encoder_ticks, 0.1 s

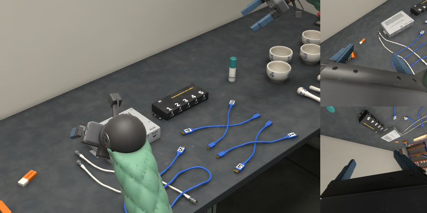R joints -5 75 46 134 -89 78 18, 545 -470 1108, 74 30 -60, -37 93 0, 110. L joints 62 42 -29 108 -104 83 -31, 830 219 1076, 54 -57 -62, -84 -32 -44, 110. Torso joints 478. Camera 427 1157 1875, 21 -80 -57, -97 -25 -1
1989,2904,2570,3577,1034,2937,2248,110,2755,2528,1723,3277,867,2988,1691,110,478

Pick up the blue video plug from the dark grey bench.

1989,2905,2570,3577,1035,2937,2250,70,2755,2528,1722,3275,867,2988,1690,110,478
